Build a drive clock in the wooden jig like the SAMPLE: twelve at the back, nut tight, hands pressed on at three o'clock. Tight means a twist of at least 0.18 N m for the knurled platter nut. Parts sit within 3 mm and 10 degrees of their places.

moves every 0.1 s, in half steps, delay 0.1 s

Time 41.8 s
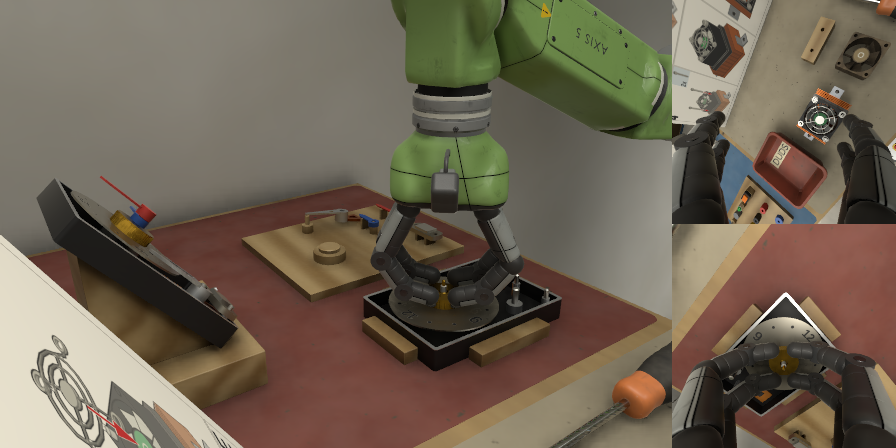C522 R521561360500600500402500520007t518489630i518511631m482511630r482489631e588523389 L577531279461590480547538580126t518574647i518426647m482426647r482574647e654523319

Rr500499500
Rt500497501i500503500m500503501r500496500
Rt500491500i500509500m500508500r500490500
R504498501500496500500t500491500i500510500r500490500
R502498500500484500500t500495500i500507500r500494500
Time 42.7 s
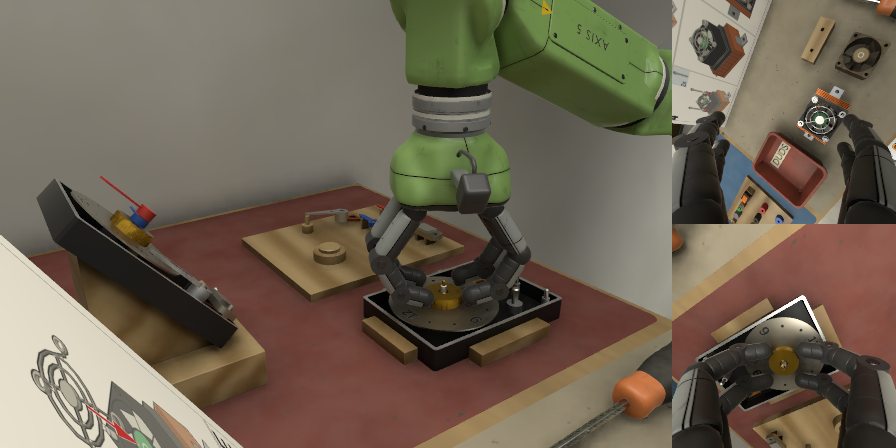C522 R521561360500600500401500486023t518480631i518520630m482519630r482481630e588522389 L577531279461590480547538580126t518574647i518426647m482426647r482574647e654523319

R502496500498384500500
R502498500500384502500
R502498500500384502500
R504498501500386500500
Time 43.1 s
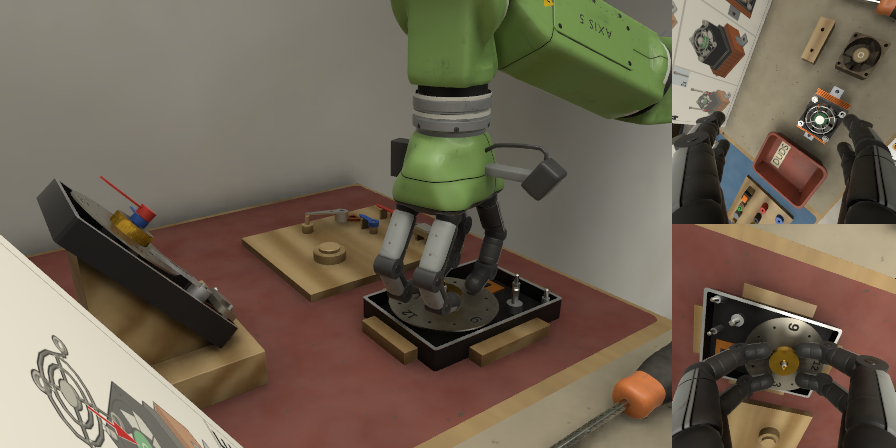C522 R521561359500600500444500417023t518481631i518519630m482519630r482481630e590519389 L577531279461590480547538580126t518574647i518426647m482426647r482574647e654523319

R502496502500386500500e502474500 Le496498499
R504498501500384500500
R502498500500384500500
R502498500500384500500
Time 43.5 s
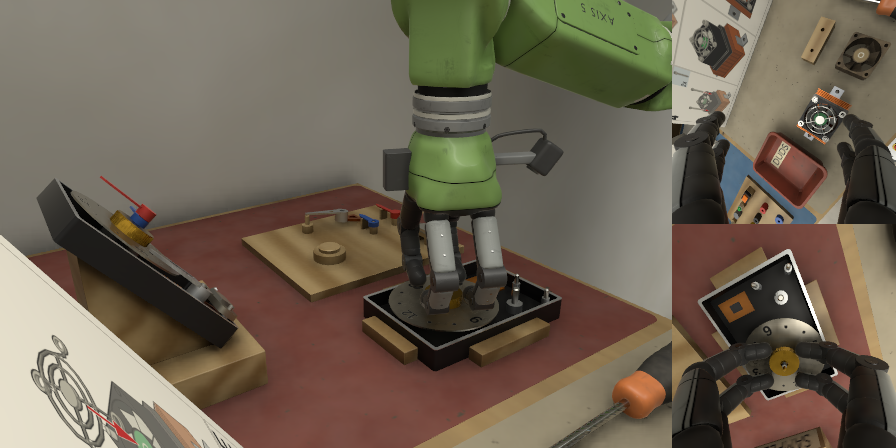C522 R521561360500600500523500403023t518481631i518519630m482519630r482481630e591514390 L577531279461590480547538580126t518574647i518426647m482426647r482574647e654523319

R502498500500386502500
R504498501500386502500
R504498501500384500500
R504498501500384500500e500474500 Le498498500
